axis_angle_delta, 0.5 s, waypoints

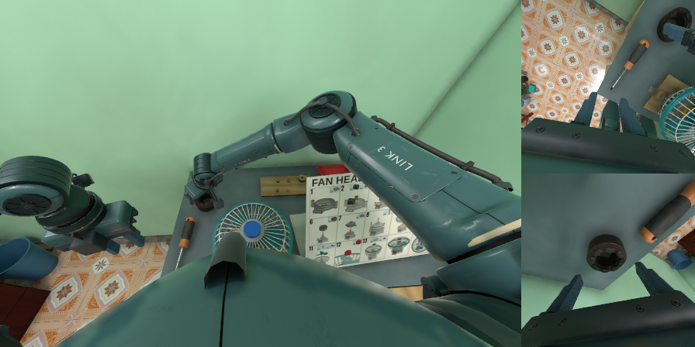R 497 139 861, 33 28 -90, -65 76 -1, 94. L 286 258 981, 0 0 -100, 18 -98 0, 40. Base. Head -8 48. Camera 107 -11 1366, 66 -9 -74, -14 -99 0

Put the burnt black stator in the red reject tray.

right position: 0.1 0.1 -4.1; rotation: -0.62 -0.11 -0.78 0.3
left position: 0.0 0.0 0.0
base: 0.0 0.0 0.0
